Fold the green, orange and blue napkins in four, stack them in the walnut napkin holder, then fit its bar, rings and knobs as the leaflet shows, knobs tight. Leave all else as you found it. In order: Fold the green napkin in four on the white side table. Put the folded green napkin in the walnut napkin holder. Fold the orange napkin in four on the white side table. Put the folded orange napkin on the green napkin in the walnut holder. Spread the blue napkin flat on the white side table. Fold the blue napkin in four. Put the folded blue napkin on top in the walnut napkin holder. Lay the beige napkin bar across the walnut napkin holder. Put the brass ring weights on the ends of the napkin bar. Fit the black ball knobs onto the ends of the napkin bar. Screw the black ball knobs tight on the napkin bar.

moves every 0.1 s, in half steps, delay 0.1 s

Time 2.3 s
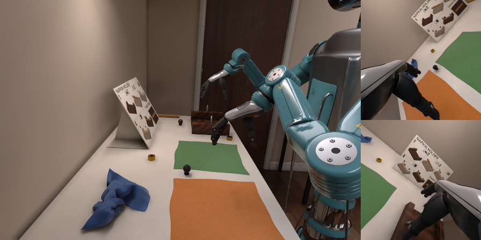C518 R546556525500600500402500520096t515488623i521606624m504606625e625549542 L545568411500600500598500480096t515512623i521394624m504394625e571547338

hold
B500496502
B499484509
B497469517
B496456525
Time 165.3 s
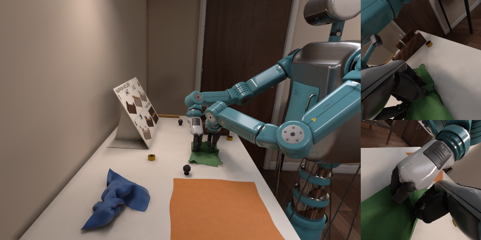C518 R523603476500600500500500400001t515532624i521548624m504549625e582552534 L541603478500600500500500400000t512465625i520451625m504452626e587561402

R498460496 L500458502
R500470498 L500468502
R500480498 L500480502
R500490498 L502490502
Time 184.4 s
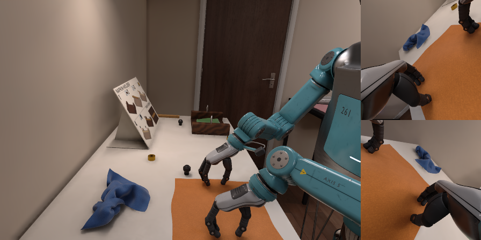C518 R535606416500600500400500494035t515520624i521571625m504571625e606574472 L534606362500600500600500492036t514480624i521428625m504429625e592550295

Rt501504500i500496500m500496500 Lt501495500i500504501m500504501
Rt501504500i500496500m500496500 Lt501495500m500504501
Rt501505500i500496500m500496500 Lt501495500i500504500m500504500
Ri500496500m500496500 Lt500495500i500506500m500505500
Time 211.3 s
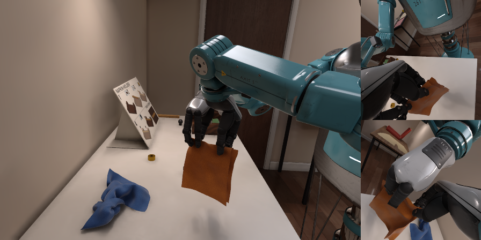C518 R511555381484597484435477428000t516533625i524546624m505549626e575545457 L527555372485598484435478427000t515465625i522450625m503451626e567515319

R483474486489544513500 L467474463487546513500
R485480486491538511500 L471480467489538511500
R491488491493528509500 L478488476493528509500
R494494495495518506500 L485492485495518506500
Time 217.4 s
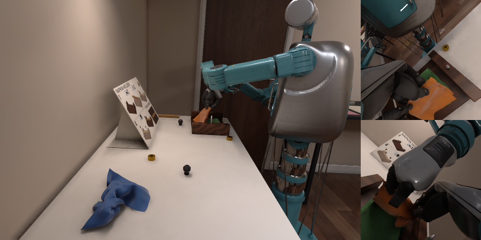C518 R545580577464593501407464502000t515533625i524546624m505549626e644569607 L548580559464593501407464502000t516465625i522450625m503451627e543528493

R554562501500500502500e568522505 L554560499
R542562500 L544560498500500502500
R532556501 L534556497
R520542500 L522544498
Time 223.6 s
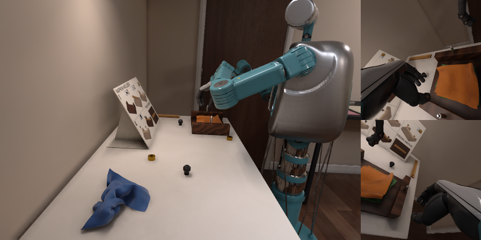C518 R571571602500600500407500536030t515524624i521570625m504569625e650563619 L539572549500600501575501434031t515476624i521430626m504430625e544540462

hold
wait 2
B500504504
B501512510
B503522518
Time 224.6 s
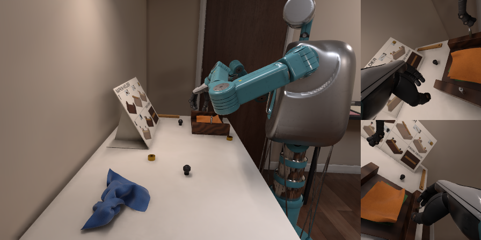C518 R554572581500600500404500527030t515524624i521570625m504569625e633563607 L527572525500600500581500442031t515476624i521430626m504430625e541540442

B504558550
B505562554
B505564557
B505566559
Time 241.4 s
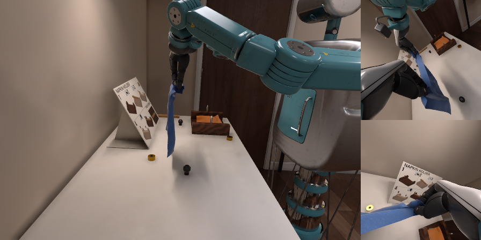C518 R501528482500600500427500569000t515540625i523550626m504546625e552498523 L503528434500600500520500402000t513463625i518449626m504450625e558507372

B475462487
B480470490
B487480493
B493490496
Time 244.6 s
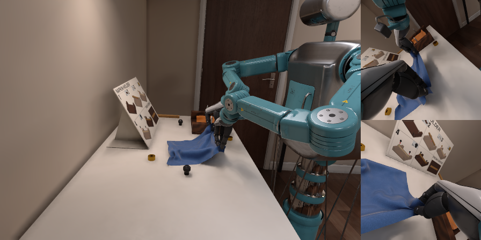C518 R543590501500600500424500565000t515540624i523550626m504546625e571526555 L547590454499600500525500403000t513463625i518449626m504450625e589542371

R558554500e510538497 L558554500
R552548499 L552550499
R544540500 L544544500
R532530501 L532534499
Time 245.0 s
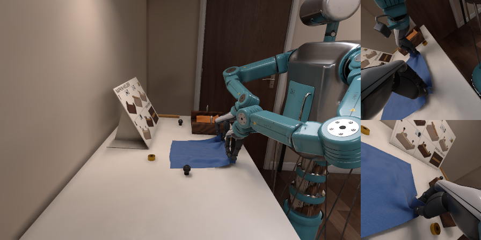C518 R555601501500600500424500565000t515540624i523550626m504546625e573534554 L559601454500600500525500403000t513463625i518449626m504450625e595547367

R520520500 L520526500502500500500
R510512499 L510516499
R504506500 L506510499502500500500
hold
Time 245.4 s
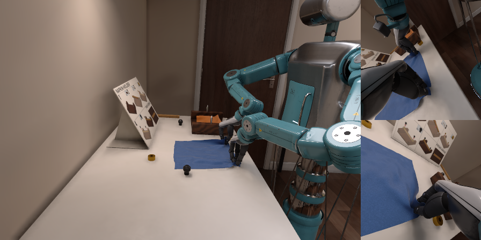C518 R559605501500600500424500565000t515540624i523550626m504546625e574538554 L562606454499600501525502403000t513463625i518449626m504450625e599549366

hold
hold
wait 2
R498498498
R498498496
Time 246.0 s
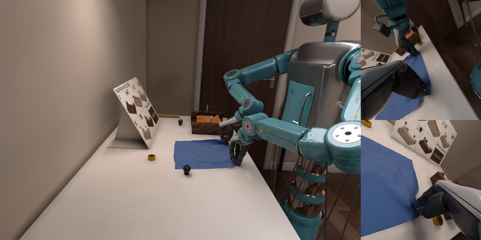C518 R559605501500600500424500565000t515540624i523550626m504546625e575538554 L563606454499600502525502403000t513463625i518449626m504450625e599549366

hold
hold
hold
Rt502516494i497490496m501496498 Lt503480493i501513495m500504498
Rt501503497i498502499m500508500 L502506496t503493497i502501499m500494500
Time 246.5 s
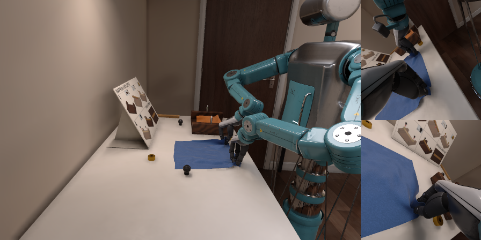C518 R559605500500600500424500565000t515540624i523550626m504546625e574538553 L563606454499600502525502403000t513463625i518449626m504450625e599549366

Rt500486500i499516502m500519502 L503506492t502511499i503484501m500481501
Rt500477500i500524500m500528501 L503506490t501520500i502475500m500476501
Rt500475501i500522500m500524501 L503504492t501523500i501474499m500481500
Rt500486500i500515498 L503504492t501520499i501478498m500486499
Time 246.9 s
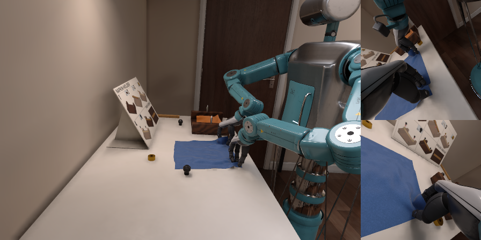C518 R559605500500600500424500565033t515522624i521570626m504571626e574538553 L563606452499600502525502403032t515476625i521429626m504428626e600549365

Ri500506499 L503506492t501515499i500491499m500494499
L503504492t501511499i500499500m500498500
L501504492i500504501m500501500
L501504492t500493501i500503501
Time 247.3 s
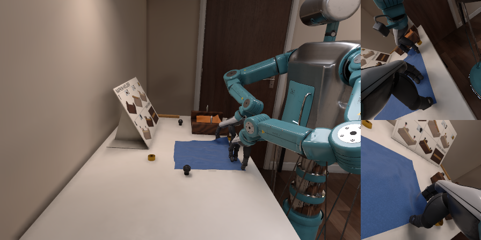C518 R559605500500600500424500565044t515517624i521576625m504576626e574538553 L563606451499600501525502403052t515489623i521421625m504423625e601549364

L501504490t500483500i500505500m500503500
L503504490t501476498i499509499m500504499
L503504492m500504499
L501504494i500506499m500504499
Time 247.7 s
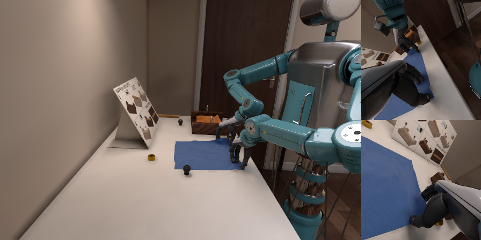C518 R559605500500600500424500565044t515517624i521576625m504576626e574538553 L564606450499600501525501403030t516472623i521428625m504426625e601548363

L500502496t500498500i500502500m500503500
Lt499503501
Lt499505502i500499501
Lm500501501
Lt499504502i500498501
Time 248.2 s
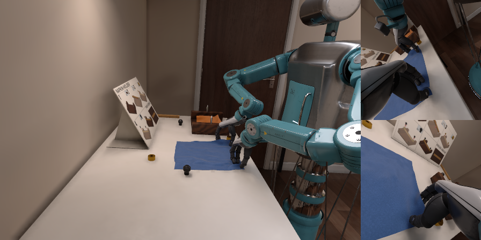C518 R559605500500600500424500565044t515517624i521576625m504576626e574538553 L564606449499600502525502403023t516469623i521431625m504430624e602548362

R500494500 L500496500
R500486500 L500490498m500501500
R496476502500498500500 L496476500500496500500t500501500i501500500m500502500
R492468501500494500500 L492466501500490500500t500506500i500499500m500498500
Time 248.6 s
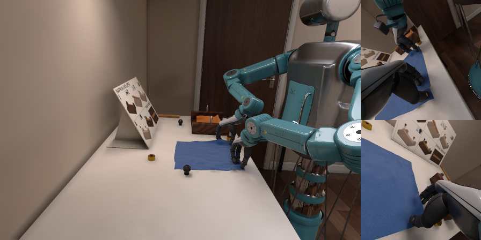C518 R559603500500600500424500565044t515517624i521576625m504576626e574538554 L564605449499600501525501403027t515472624i521429625m504430625e602547362

R486464501500486500500e491466513 L482460500500478500500t500511500i500494500m500493500
R476464500500478500500 L470460499500466500500t500510500
R468470501500470500500 L458468500500452500500
R460478502500462500500 L450476501500440500500
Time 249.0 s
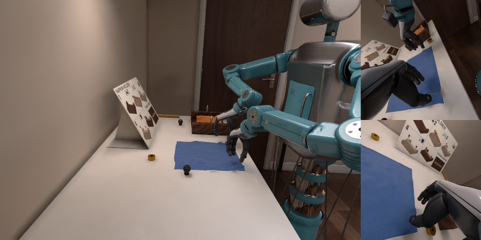C518 R554595500500600500415500552044t515517624i521576625m504576626e573530558 L558596449499600501548501413043t515482624i521424625m504424625e601546362

R456486502500458500500 L444482500500432500500
R454490501498458500500 L444488500500430500500
R451496503498458500500e507468535 L444494500498430500500e478528544
R451500503500458500500 L444498500498432500500
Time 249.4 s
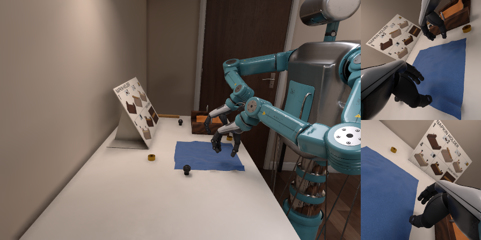C518 R545592501500600500404500527044t515517624i521576625m504576626e573525563 L547593449500600501581501442044t515482624i521424625m504424625e599551367

R458502502500460500500 L446500499500436500500
R464504500498466500500 L454504499500444500500
R472504501498474500500 L466504501498458500500
R482502502500482500500 L478502500498472500500
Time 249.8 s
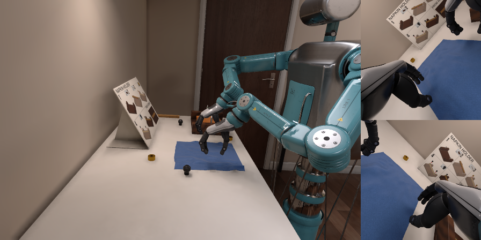C518 R537593501500600500400500500044t515517624i521576625m504576626e575520569 L537593449500600501598500482044t515482624i521424625m504424625e594556378

R490500501 L488502499498484500500
R496500500500498502500
hold
L500500500
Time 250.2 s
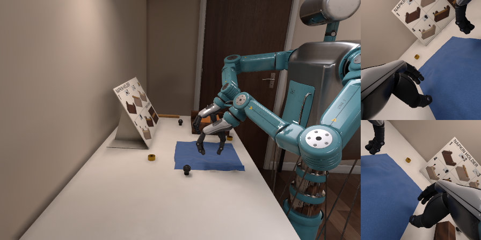C518 R535593501500600500400500494044t515517624i521576625m504576626e575519570 L535594449500600500600500492044t515482624i521424625m504424625e593558382

hold
hold
R502502500
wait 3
R502508496 L500508498
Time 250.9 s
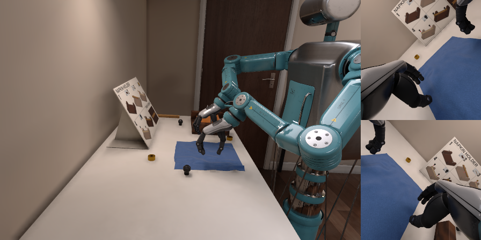C518 R535593501500600500400500494044t515517624i521576625m504576626e575520570 L535593449500600500600500492044t515482624i521424625m504424625e593558382

R503518494500500498500 L500518498
R501532492e495512485 L500532496
R501540492 L502540496
R501542492 L502542496
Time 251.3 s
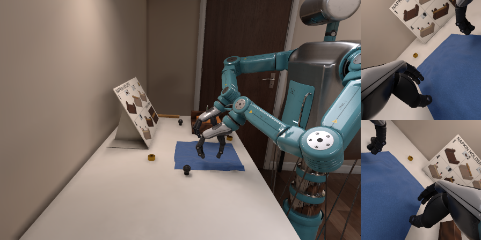C518 R535598500501600500400501494044t515517624i521576625m504576626e575521569 L535598448500600500600500492044t515482624i521424625m504424625e594559382

R502540496 L500540498
R500530498 L500532500
R500520498 L500520500
R500512498 L500512500
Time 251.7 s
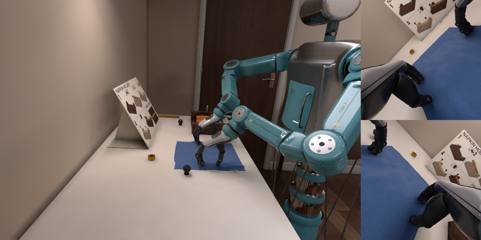C518 R535606499500600500400500494044t515517624i521576625m504576625e575527566 L535606448500600500600500492044t515482624i521424625m504424625e597561382

R502510500 L502510500
Rm500501500
Rt500501500
Li501500500
hold
Rt500503500i500498500m500498500 Lt500498500i501502500m500502500
Rt500505500i500496500m500496500 Lt500495500i500505500m500504500
hold
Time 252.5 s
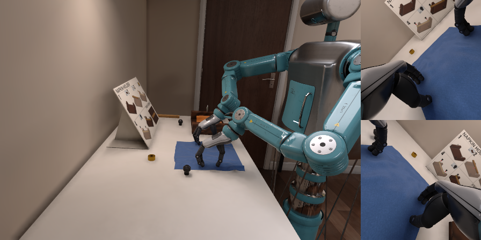C518 R535606499500600500400500494044t515517624i521576625m504576625e575527566 L535606448499600500600501492043t515482624i521424625m504424625e597561383

Ri500496500m500496500 Lm500504500
Rt500504500i500496500m500496500 L500510498t501496500i500504500m500504500
Ri500496500m500496500 Lt501496500i500504500m500504500
Rt500504500i500496500m500496500 Li500504500m500504500
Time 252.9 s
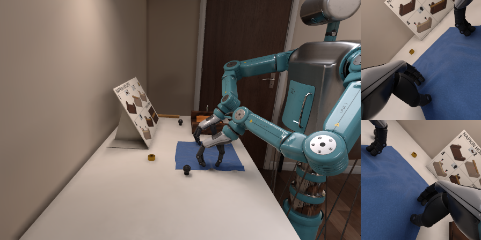C518 R535606499500600500400500494037t515520624i521573625m504571625e575527566 L535606448500600500600500492036t514480624i521428625m504429625e597561383

Ri500496500m500496500 Lt501496500i500504500m500504500
Rt501504500i500496500m500496500 Lt501495500i500504500m500504500
Rt501504500i500496500m500496500 Li500504500m500504500
Rt501504500i500496500m500496500 Lt500495500i500504500m500504500
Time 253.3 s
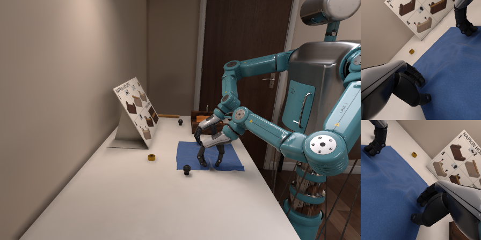C518 R535606499500600500400500494030t515522624i521569625m504566625e575527566 L535606448500600500600500492030t515478624i521433625m504434625e597561383

Rt500504500i500496500m500496500 Lt500494500i500504500m500504500
Rt500504500i500496500m500496500 Li500504500m500504500
Rt500505500i500496500m500496500 Lt501494499i500504500m500504500
Ri500496500m500496500 L498510498t501493499i500504500m500504500
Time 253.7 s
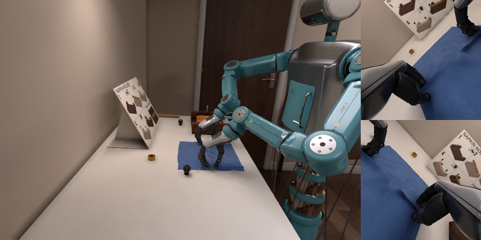C518 R536606499500600500400500494023t515525624i521564625m504562625e575527566 L535606448500600500600500492023t514476625i521437625m504439625e597561383

Rt501505500i500496500m500496500 Li500504500m500504500
Rt501505500i500496500m500496500 Lt500495500i500504500m500504500
Rt501505500i500496500m500496500 Lt500496500i500504500m500504500
Rt500506500i500496500m500495500 Lt500496500i500504500m500504500
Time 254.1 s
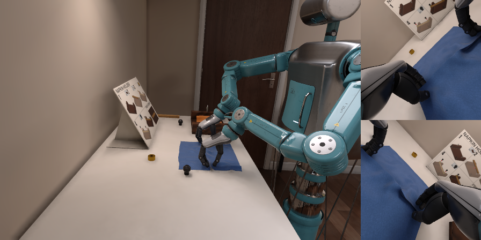C518 R536606499500600500400500494015t515528624i521560625m504557625e575527566 L534606448500600500600500492012t515470624i521442625m504443625e597561383

Rt500506500i500496500m500495500 Lt500495500i500504500m500504500
Rt500506500i500495500m500495500 Lt500495500i500504500m500505500
Rt501507500i500495500m500495500 Lt500494500i500504500m500505500
Rt501507500i500495500m500495500 Lt500493500i500505500m500505500
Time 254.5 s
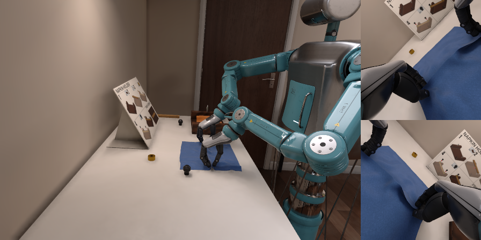C518 R536606499501600500400501494006t514533625i521555625m504552625e575527566 L535606448500600500600500492006t515468625i521447625m504448625e597561382

Rt501508500i500495500 Lt500493500i500505500m500504500
Rt500503499i500495499 Lt500492499i500504499
Rt501510498m500496499 Lt500490499
Rt501517495i499492497m501494497
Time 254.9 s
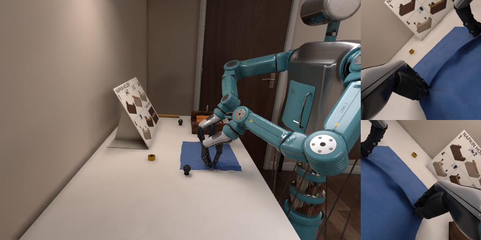C518 R536606499500600500400500494000t515534626i521551626m504549626e575527566 L535606448500600500600500492000t515466626i521451625m504452626e597561383

Rt502524492i499489495m501493496 Lt501487496i499505498m500504498
Rt502525491i499488495m501493496 Lt501480493i499510496m501506497
Lt502475491i498513495m501508496
hold
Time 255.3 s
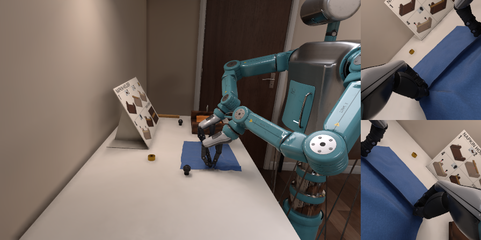C518 R536606499500600500400500494000t515536626i521549625m504547625e575527566 L535606448500600500600500492000t515466626i521453625m504452626e597561383

hold
R500504504 L498504498
R500494504 L498492498
R498474502e497480506 L498474498e489488493
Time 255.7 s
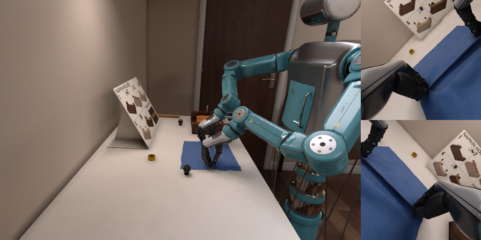C518 R536606499501600500400501494000t515536626i522548625m504547625e575527566 L535606448500600500600500492000t515464626i524453625m505453626e597561383

R500452500e495468508 L500452500
R500436500e497460512 L502434500
R500426500e499456514 L500424500
R500416500e499450512 L500416500
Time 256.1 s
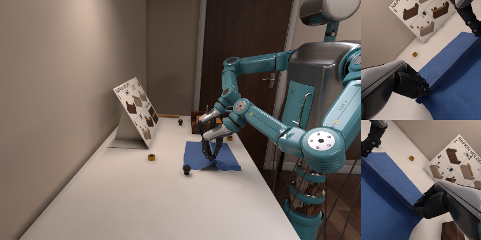C518 R536597499500600500400500494000t515537625i522548625m504547625e574521568 L535597448500600500600500492000t515464626i524453625m505453626e594558381

R500410500500500500500e501446512 L500412500
R500412500e503450512 L500412500
R500420500e503454510 L500420500
R500438500e502464502 L500438500
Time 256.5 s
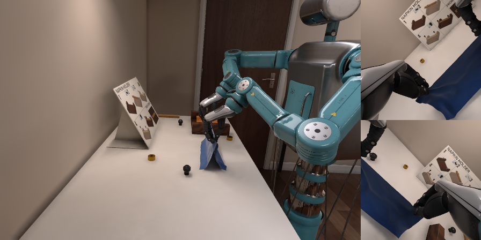C518 R536576499500600500400500494000t515537625i522548625m504547625e575508571 L535576448500600500600500492000t515463626i524452625m505453626e587551382

R498458500e502474502 L500460500
R498480500 L500480500
hold
hold
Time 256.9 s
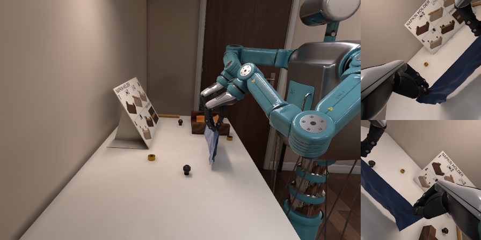C518 R536568499500600500400500494000t515537625i522548625m504547625e575505571 L535568448500600500600500492000t515463626i524452625m505453626e584549383

hold
hold
hold
hold
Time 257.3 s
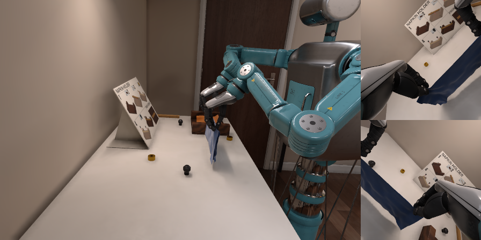C518 R535568499500600500400500494000t515537625i522548625m504547625e575505571 L535568448500600500600500492000t515463626i524452625m505453626e584549383

L500502500
hold
hold
hold
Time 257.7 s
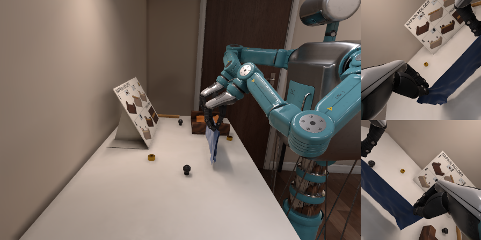C518 R535568499500600500400500494000t515537625i522548625m504547625e575505571 L535569448500600500600500492000t515463626i524452625m505453626e584549383

hold
hold
hold
hold
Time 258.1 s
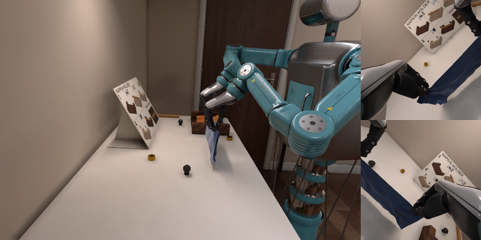C518 R535568499500600500400500494000t515537625i522548625m504547625e575505571 L535569448500600500600500492000t515463626i524452625m505453626e584549383

hold
R510500501 L510500499
R524502502 L522502500
R542502504 L540502502
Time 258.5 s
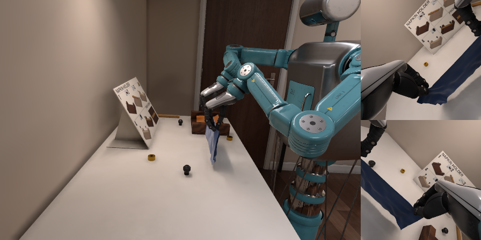C518 R536569499500600500400500494000t515537625i522548625m504547625e575505571 L536569448500600500600500492000t515463626i524452625m505453626e585549383

R556504503 L556504503
R568508505 L570508503
R574512505e503508506 L574514503
R560520504500500498500e500506500 L558520504
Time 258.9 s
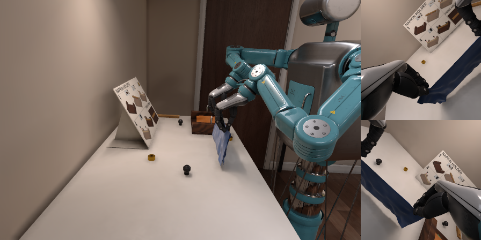C518 R547569500500600500400500494000t515537625i522548625m504547625e576506573 L547570448500600500600500492000t515463626i524452625m505453626e588552381

R534526503e498512496 L536524502500500496500
R500528502501500494500 L500528500501500494500
R470528501501500492500 L470528501499500492500
R444526500501500490500 L446526501499500490500
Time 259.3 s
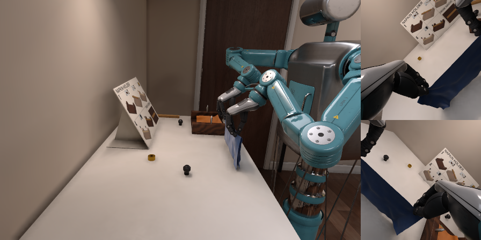C518 R555574500501600500400501494000t515537625i522548625m504547625e576509573 L555574449502600500600499492000t515463626i524452625m505453626e591555380

R430524501499500490500 L430524501501500490500
R426528501499500488500 L424528499501500490500
R428534499499500488500e490508481 L428534499499500490500e480488516
R434542500499498490500e488514475 L432540499499500490500
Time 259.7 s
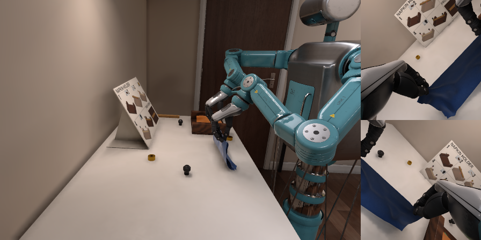C518 R540581501511599500401511495000t515537625i522548625m504547625e575511571 L540581449511599500599489492000t515463626i524452625m505453626e587553384

R438548500499498490500e490520477 L438548500501502490500
R446558501499500488500e489528471 L446556501501502488500
R454562501499500488500e489532467 L452562499501500488500
R464560500501500490500e491532469 L462560500501500490500
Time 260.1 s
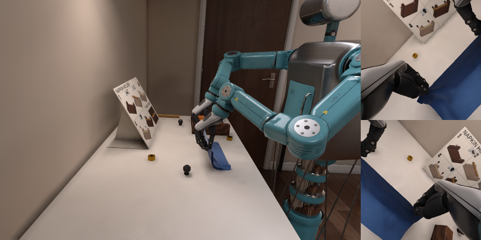C518 R529590501519598500402519494000t515537625i522548625m504547625e573515566 L529590449519598499598481492000t515463626i524452625m505453626e585553388

R472552499501500492500e495530473 L472552499501500492500
R482540500499500494500e496522480 L482538498
R490526501 L490526499500500498500
R496514502500500500500 L496514502
